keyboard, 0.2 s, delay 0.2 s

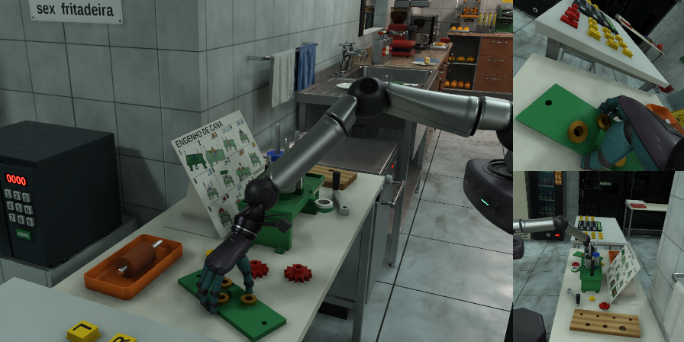R -49 624 901, 6 100 -7, -76 -1 -65, 87, tips 15 -4 124, 21 98 125, 4 98 125, -13 98 121, -28 100 105. Base. Camera 1380, 0 34 94, 100 -1 0

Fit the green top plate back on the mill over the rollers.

> r2 x19 thumb 1 7 -3 index 0 -5 -1 middle 0 -3 0 ring 0 -1 0
